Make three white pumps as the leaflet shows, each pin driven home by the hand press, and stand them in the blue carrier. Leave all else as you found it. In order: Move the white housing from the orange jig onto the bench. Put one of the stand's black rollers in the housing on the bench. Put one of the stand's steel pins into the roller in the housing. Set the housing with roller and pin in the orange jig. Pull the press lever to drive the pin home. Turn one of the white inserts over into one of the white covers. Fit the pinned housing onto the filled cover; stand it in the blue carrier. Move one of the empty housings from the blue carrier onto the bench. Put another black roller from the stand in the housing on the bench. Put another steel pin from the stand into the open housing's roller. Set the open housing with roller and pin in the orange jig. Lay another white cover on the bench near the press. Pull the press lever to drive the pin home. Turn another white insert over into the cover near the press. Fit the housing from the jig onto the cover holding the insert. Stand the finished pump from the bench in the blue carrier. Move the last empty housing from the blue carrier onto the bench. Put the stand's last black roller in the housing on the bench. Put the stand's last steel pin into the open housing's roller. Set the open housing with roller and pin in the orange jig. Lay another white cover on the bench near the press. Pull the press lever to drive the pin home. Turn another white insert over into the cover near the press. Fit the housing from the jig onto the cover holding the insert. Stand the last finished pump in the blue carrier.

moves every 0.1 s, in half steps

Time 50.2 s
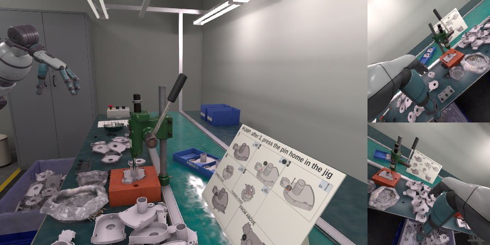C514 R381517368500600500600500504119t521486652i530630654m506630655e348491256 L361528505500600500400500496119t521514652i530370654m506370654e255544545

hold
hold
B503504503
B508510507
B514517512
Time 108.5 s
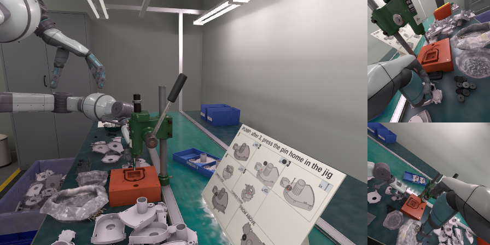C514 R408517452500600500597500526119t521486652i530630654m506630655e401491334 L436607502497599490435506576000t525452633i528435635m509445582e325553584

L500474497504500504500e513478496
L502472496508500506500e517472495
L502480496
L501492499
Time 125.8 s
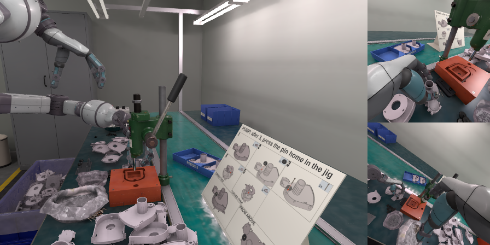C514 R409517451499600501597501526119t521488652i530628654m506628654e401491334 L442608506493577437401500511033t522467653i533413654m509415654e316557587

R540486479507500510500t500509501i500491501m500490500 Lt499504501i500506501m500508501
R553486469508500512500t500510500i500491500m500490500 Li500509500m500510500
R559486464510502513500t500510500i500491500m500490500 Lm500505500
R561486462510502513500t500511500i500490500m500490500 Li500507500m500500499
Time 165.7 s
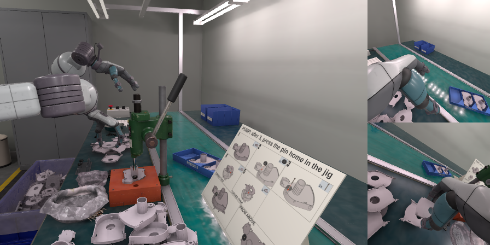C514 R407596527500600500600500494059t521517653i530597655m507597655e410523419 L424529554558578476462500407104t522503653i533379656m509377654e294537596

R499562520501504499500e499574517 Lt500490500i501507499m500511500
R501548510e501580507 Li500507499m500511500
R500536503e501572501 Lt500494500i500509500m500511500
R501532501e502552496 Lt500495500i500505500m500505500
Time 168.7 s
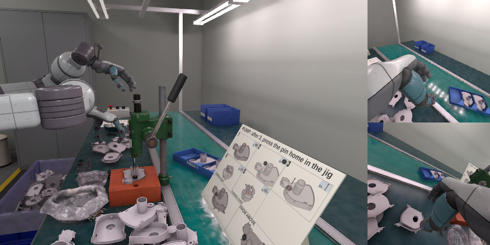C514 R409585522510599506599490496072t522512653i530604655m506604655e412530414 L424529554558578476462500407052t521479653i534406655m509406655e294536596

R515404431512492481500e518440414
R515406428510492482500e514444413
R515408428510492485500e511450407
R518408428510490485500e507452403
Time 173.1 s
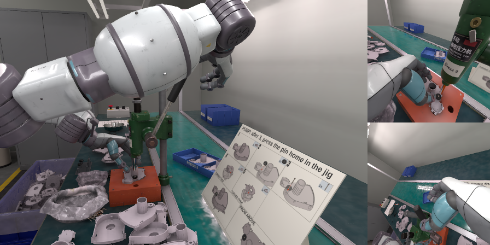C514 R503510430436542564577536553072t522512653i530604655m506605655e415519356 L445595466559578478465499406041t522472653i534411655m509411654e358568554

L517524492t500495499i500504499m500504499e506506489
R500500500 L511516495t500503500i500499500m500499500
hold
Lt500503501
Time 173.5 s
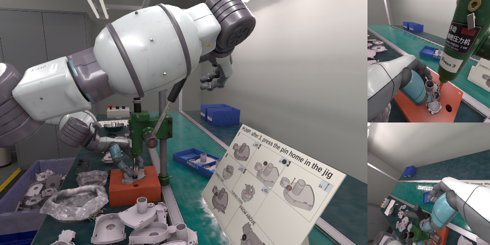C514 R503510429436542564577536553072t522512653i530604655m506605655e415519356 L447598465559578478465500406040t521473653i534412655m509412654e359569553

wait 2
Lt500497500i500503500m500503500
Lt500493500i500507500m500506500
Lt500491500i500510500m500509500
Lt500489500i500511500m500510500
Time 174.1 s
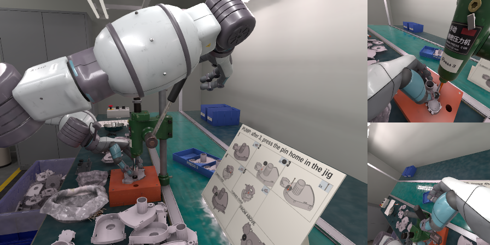C514 R503510430436542564577536553072t522512653i530604655m506605655e415519356 L447598465559578477465500406031t522468653i534417655m509416654e359569553

Lt500498500i500501500m500501500
Lt501491497i499502499m500501499
Lt502482494i498506497m499505497
Lt502479493i499508497m499507497
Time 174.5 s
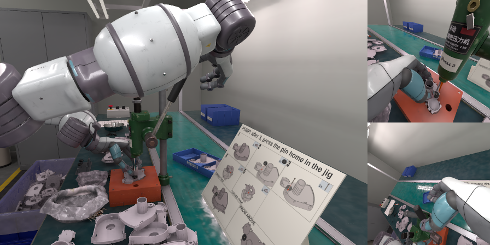C514 R503510429436542564577536553072t522512653i530604655m506605655e415519356 L447598464559578477465500407021t522463653i533422654m509421653e359569553

Lt502478494i499511497m500509497
Lt502479494
L501494504m500509497
L501486504
L500476503
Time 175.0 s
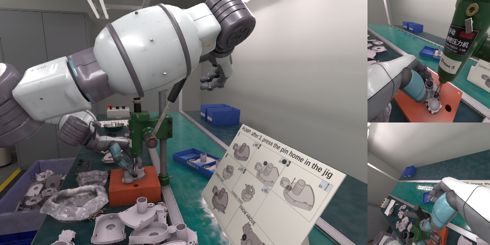C514 R503510429436542564577536553072t522512653i530604655m506605655e415519356 L447596464558578477464499407020t522462653i534423654m509422653e359569553

L500472503
L501478501
L501488501
L487496504e495494510
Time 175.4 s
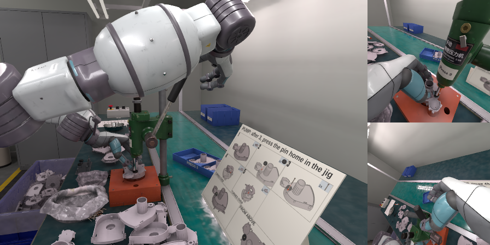C514 R503510430436542564577536553072t522512653i530604655m506605655e415519356 L447593465559578477465499406019t522462653i534422654m509422654e359567553

L461498512e484496521
L441496522e471498536
L434492532500502500500e460498543
L438480548500506500500e447488558
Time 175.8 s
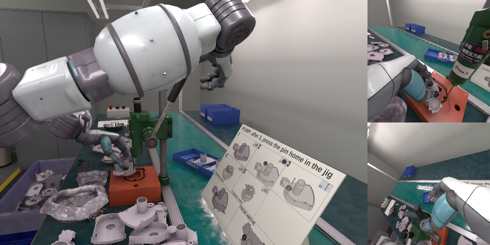C514 R503510430436542564577536553072t522512653i530604655m506605655e415519356 L436592470559578477464500407019t522462653i534422654m509422654e354567559

L447462569500510500500e427472577
L455452592500512500500e405462592
L459454605499514501500e385458597
L460466609500516503500e368464596
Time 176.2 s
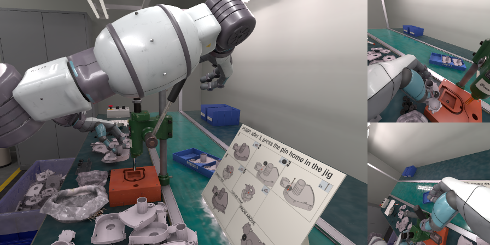C514 R503510430436542564577536553072t522512653i530604655m506605655e415519356 L427583487557578472456500410019t522462653i534422654m509422654e337560575

L461476613500518500500e353464589
L461484613500518500500e343468579
L458492613500518500500e338468567
L458494613500516500500e336466556
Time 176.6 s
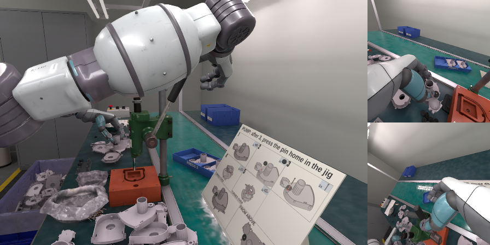C514 R503510430436542564577536553072t522512653i530604655m506605655e415519356 L419580509553578466445500416019t522462653i534422654m509422654e307554591

L457498615500516500500e339460542
L459502605500514500500
L463512589500512500500
L475516561
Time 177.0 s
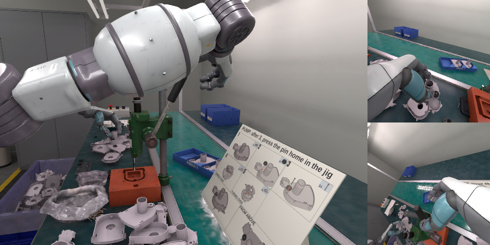C514 R503510430436542564577536553072t522512653i530604655m506605655e415519356 L411581527549578461438500421019t522462653i534422654m509422654e278547598

L491510531
hold
L501500499500500500500
hold
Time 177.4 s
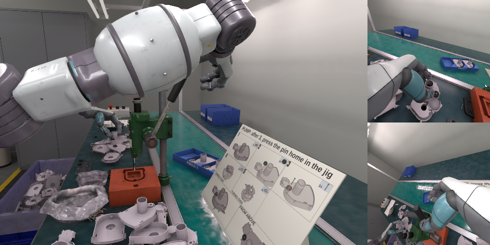C514 R504510429436542564577536553072t522512653i530604655m506605655e415519356 L410582530549578461437500422019t522462653i534422654m509422654e273546598

hold
hold
hold
hold
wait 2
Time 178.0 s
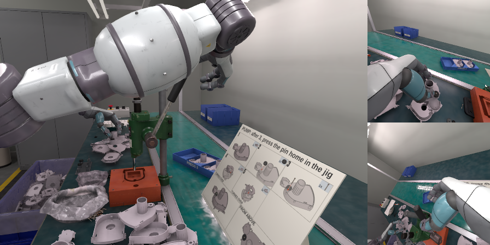C514 R504510430436542564577536553072t522512653i530604655m506605655e415519356 L410582530549578461437500422019t522462653i534422654m509422654e273546598

L487526493501502501500
L475552485503502503500
L469568482504502504500
L475562485
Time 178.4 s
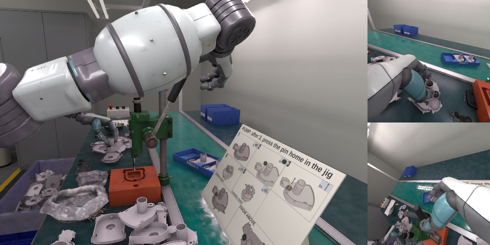C514 R503510430436542564577536553072t522512653i530604655m506605655e415519356 L406592528547580462437500423019t522462653i534422654m509422654e272548598

L483554491503500503500
L493544496501500501500
L499534499
L500528500
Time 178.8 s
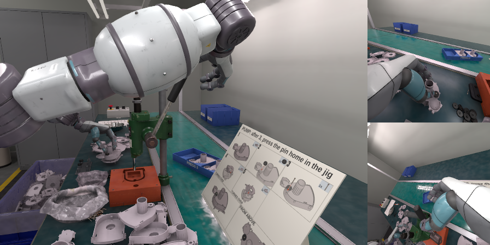C514 R503510430436542564577536553072t522512653i530604655m506605655e415519356 L404600527546580462436501423019t522462653i534422654m509422654e271551598

L500522500e503500500
L500522500
L500520500
L500526500
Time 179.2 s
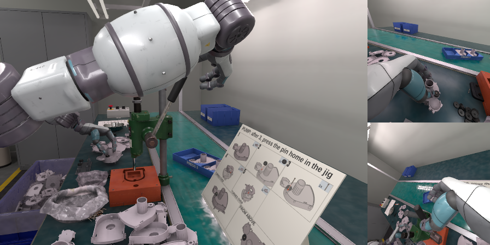C514 R503509429436542564577536553072t522512653i530604655m506605655e415519356 L404602527547580462436501423019t523462653i534422654m509422653e271551598

L500528500
hold
hold
L500506500
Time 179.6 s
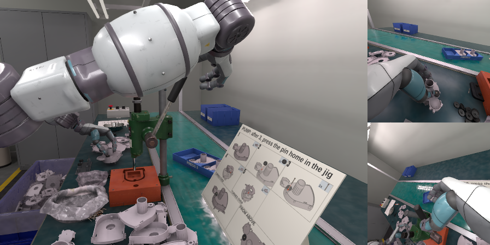C514 R503510429436542564577536553072t522512653i530604655m506605655e415519356 L404603527548580462436502423019t523461653i534422654m510421653e271551598

L501486499
L503470500
L510454502500502500500
L531444507500510500500
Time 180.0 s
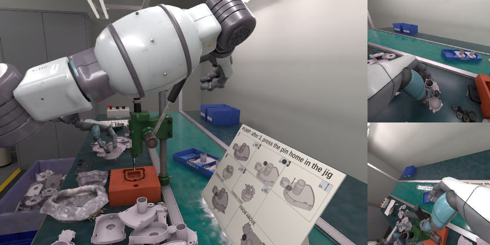C514 R504510430436542564577536553072t522512653i530604655m506605655e415519356 L405598527546580462436501423019t523461653i534422654m509421654e272550598

L558444512500518500500
L583448518500524500500e545486499
L597456521500526500500
L603460524500528500500
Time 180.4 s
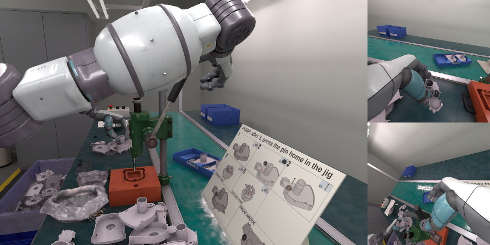C514 R504510430436542564577536553072t522512653i530604655m506605655e415519356 L422587530539580455424500435019t523461653i534422654m509421654e280548598

L604466523499528499500
L607470523499526499500
L610474523500526497500e584500484
L610478523501526499500e587494481
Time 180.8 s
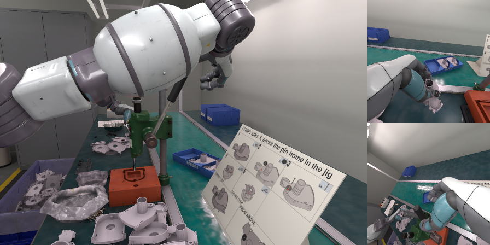C514 R503510430436542564577536553072t522512653i530604655m506605655e415519356 L442581535529580448413500451019t523461653i534422654m509421654e295548595

L611480522501526499500
L611484519501526499500
L611488516501524499500
L613490515501524499500
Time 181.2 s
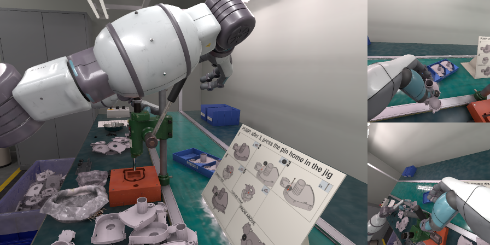C514 R503510430436542564577536553072t522512653i530604655m506605655e415519356 L464577538519580444405500468019t523461653i534422654m509421654e315549589

L613492512500524500500e612504444
L613498509499522499500
L612502508501522499500
L605516503501520499500
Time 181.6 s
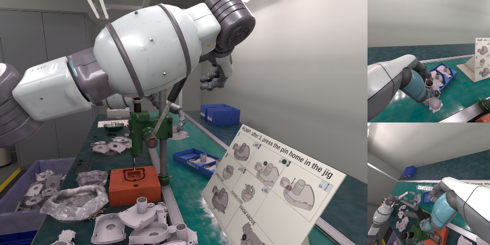C514 R503510430436542564577536553072t522512653i530604655m506605655e415519356 L486577540509580441401500485019t523461653i534422654m509421654e339551576

L599520500501518499500
L582534497501514499500
L564540498501512499500
L538536500503508500500
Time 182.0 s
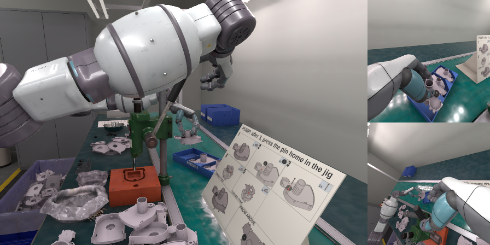C514 R504510429436542564577536553072t522512653i530604655m506605655e415519356 L501583540503579439400501496019t523461653i534422654m509421654e361551556

Lt502479493m499510496
hold
hold
hold
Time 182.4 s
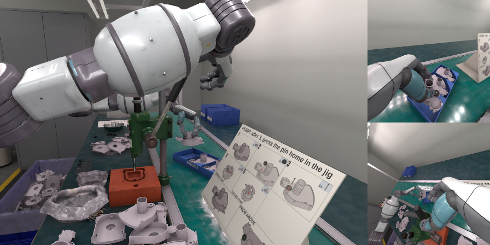C514 R503510430436542564577536553072t522512653i530604655m506605655e415519356 L502584540503580440400501496019t523461653i534422654m509422653e364551552

hold
hold
hold
L501522499503504497500
